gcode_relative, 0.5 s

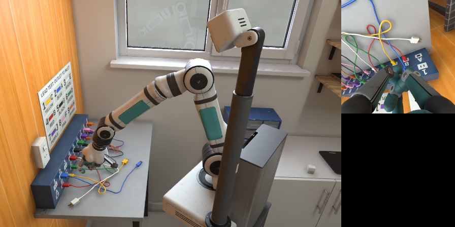R 519 279 148, 37 14 -92, 63 69 36, 22, tips 0 23 109, -23 9 81, 14 20 147, 4 -8 128, -23 -8 147. Base. Camera -285 824 944, 51 -71 -48, -80 -60 5

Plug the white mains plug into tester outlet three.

G91 G1 X-1.3 Y17.3 Z-14.1 A10.2 B19.9 C-30.9 S28.8
